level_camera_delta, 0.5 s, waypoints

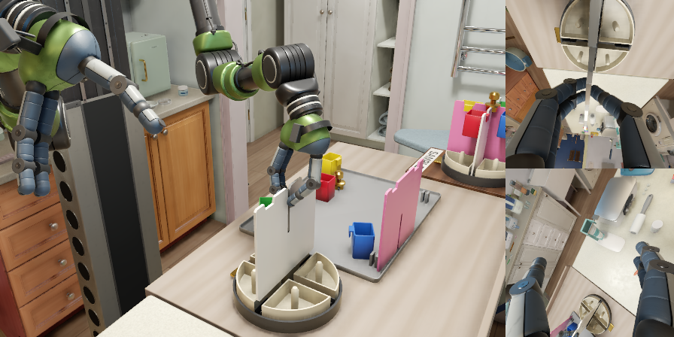R -171 186 442, 36 73 -59, -90 44 -1, 126, tips 0 -75 146, 12 74 147, -12 74 147. L 55 407 737, -26 93 -25, 79 7 -61, 0, tips 0 7 145, 12 -9 146, -12 -9 148. Base. Camera 629, -1 43 90, 100 3 0

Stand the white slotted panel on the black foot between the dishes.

R500500500 L500526500500500500500t500480489i500516493m500520491 B500500500
